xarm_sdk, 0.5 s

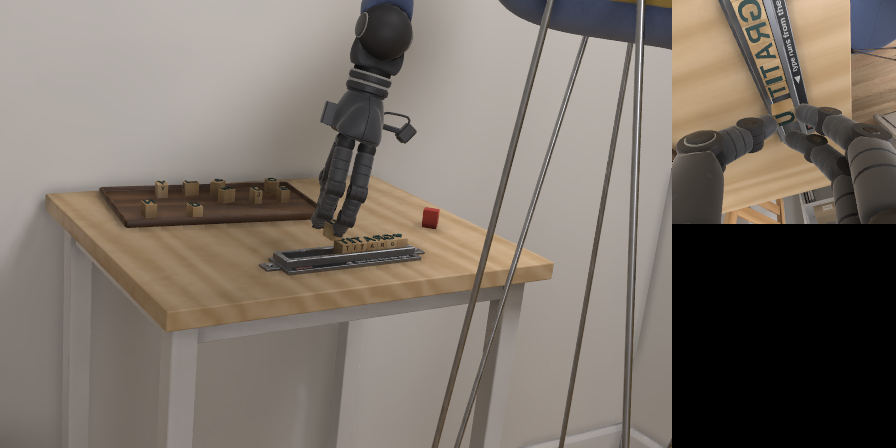R 514 -227 867, 9 24 -97, -68 73 12, 12, tips 0 -19 176, 15 21 178, -15 12 176. Base. Camera -190 944 1273, 49 -82 -29, -84 -53 9
arm.set_servo_cartesian([513.7, -227.1, 866.6, 172.7, 13.1, -138.7])
arm.set_gripper_position(68)
arm.move_thumb(0.0, -18.6, 175.8)
arm.move_index(15.2, 20.6, 177.8)
arm.move_middle(-15.2, 11.8, 176.0)
base.move(0.0, 0.0, 0.0)

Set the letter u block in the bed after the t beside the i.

arm.set_servo_cartesian([512.6, -227.0, 844.9, 172.8, 13.6, -139.9])
arm.set_gripper_position(0)
arm.move_thumb(0.0, -13.2, 174.0)
arm.move_index(15.2, 13.5, 175.9)
arm.move_middle(-15.2, 11.5, 175.9)
